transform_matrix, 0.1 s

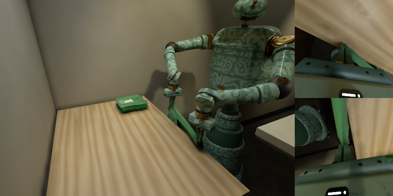R 465 -112 78, 1 1 -100, 100 -7 1, 4. L 554 251 80, 1 0 -100, 28 -96 0, 2. Base. Camera 1041 695 560, -40 -82 -40, -90 43 0
right matrix: 0.066 0.998 0.009 0.465 0.998 -0.066 0.006 -0.112 0.007 0.008 -1.000 0.078; gripper: 0.004
left matrix: 0.961 0.276 0.007 0.554 0.276 -0.961 -0.001 0.251 0.006 0.003 -1.000 0.080; gripper: 0.002
base: 0.000 0.000 0.000

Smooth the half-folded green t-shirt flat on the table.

right matrix: 0.065 0.998 0.008 0.465 0.998 -0.065 0.006 -0.112 0.006 0.007 -1.000 0.077; gripper: 0.000
left matrix: 0.962 0.275 0.007 0.554 0.275 -0.962 -0.001 0.251 0.006 0.003 -1.000 0.080; gripper: 0.000
base: 0.021 -0.002 0.000
